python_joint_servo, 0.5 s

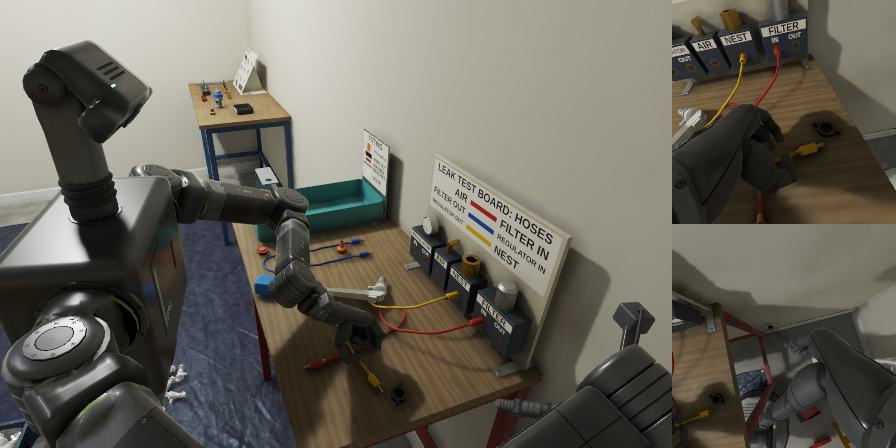R joints 90 50 -73 66 96 -87 56, 571 -305 1053, -30 62 -72, 74 -32 -59, 96, tips 15 -12 123, 21 106 124, 4 106 125, -13 107 122, -28 104 102. L joints 65 27 -90 122 19 -87 124, 418 -11 886, 15 -43 -89, -94 -33 0, 9, tips 18 -30 106, 18 -64 108, 7 -44 74, -10 -40 66, -21 -39 59. Torso joints 305. Base. Camera 258 -570 1549, 15 85 -51, 98 -18 0
right.servo_j([1.569, 0.868, -1.272, 1.151, 1.676, -1.516, 0.977])
right.gripper.move(0.096)
right.move_thumb(0.015, -0.012, 0.123)
right.move_index(0.021, 0.106, 0.124)
right.move_middle(0.004, 0.106, 0.125)
right.move_ring(-0.013, 0.107, 0.122)
right.move_little(-0.028, 0.104, 0.102)
left.servo_j([1.142, 0.467, -1.576, 2.138, 0.332, -1.525, 2.165])
left.gripper.move(0.009)
left.move_thumb(0.018, -0.030, 0.106)
left.move_index(0.018, -0.064, 0.108)
left.move_middle(0.007, -0.044, 0.074)
left.move_ring(-0.010, -0.040, 0.066)
left.move_little(-0.021, -0.039, 0.059)
torso.move(0.305)
base.move(0.000, 0.000, 0.000)

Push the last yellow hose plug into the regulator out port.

right.servo_j([1.571, 0.868, -1.272, 1.151, 1.676, -1.518, 0.978])
left.servo_j([1.096, 0.426, -1.624, 2.026, 0.264, -1.430, 2.164])
left.move_index(0.017, -0.063, 0.108)
